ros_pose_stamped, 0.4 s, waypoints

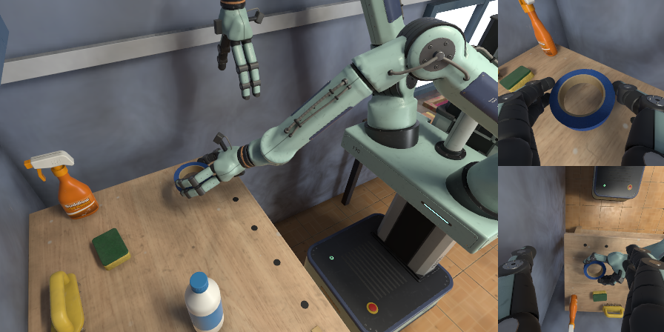R 550 -359 1201, 0 0 -100, 0 100 0, 152, tips 0 -92 177, 15 90 178, -15 90 178. L 734 -277 978, 64 -56 -53, -70 -70 -10, 102, tips 0 65 176, 15 -55 178, -15 -63 178. Camera 879 337 1581, -34 -64 -68, -88 47 0
right_pose: {position: {x: 0.5504, y: -0.3589, z: 1.2012}, orientation: {x: 0.000, y: -1.000, z: 0.000, w: 0.000}}
right_gripper: {position: 0.1523}
right_thumb: {thumb_x: 0.0000, thumb_y: -0.0918, thumb_z: 0.1767}
right_index: {index_x: 0.0152, index_y: 0.0901, index_z: 0.1782}
right_middle: {middle_x: -0.0152, middle_y: 0.0901, middle_z: 0.1782}
left_pose: {position: {x: 0.7337, y: -0.2770, z: 0.9784}, orientation: {x: 0.798, y: -0.356, z: 0.464, w: 0.147}}
left_gripper: {position: 0.1019}
left_thumb: {thumb_x: 0.0000, thumb_y: 0.0654, thumb_z: 0.1762}
left_index: {index_x: 0.0152, index_y: -0.0550, index_z: 0.1781}
left_middle: {middle_x: -0.0152, middle_y: -0.0632, middle_z: 0.1777}

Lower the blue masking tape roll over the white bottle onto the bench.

right_pose: {position: {x: 0.5502, y: -0.3588, z: 1.2014}, orientation: {x: 0.000, y: -1.000, z: 0.000, w: 0.000}}
left_pose: {position: {x: 0.7357, y: -0.2673, z: 1.0590}, orientation: {x: 0.810, y: -0.331, z: 0.466, w: 0.132}}
left_gripper: {position: 0.0878}
left_thumb: {thumb_x: 0.0000, thumb_y: 0.0623, thumb_z: 0.1771}
left_index: {index_x: 0.0152, index_y: -0.0553, index_z: 0.1781}
left_middle: {middle_x: -0.0152, middle_y: -0.0563, middle_z: 0.1786}
